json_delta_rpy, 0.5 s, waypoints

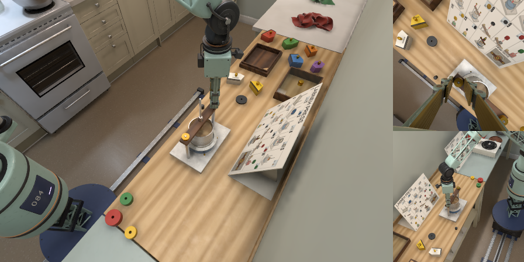R 804 374 1010, 0 0 -100, 5 -100 0, 37. Base. Camera 788 -196 1626, -6 55 -83, 100 6 -3

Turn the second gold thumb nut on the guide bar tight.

{"arm": {"position": {"x": 0.1, "y": 0.2, "z": 0.0}, "rotation": {"roll": 0.0, "pitch": 0.0, "yaw": 0.6}, "grip": 0.12}}
